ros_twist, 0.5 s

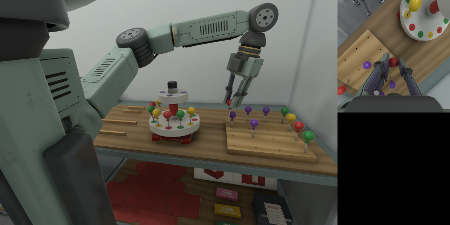R 571 -389 147, 6 22 -97, 77 61 18, 24. Base. Camera 6 -255 335, 92 14 -38, 12 -99 -6

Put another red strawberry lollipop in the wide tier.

twist: {linear: {x: -0.008, y: 0.197, z: 0.063}, angular: {x: 0.10, y: -0.05, z: 0.58}}
gripper: {position: 0.021}
cmd_vel: {linear: {x: 0.000, y: 0.000}, angular: {z: 0.000}}
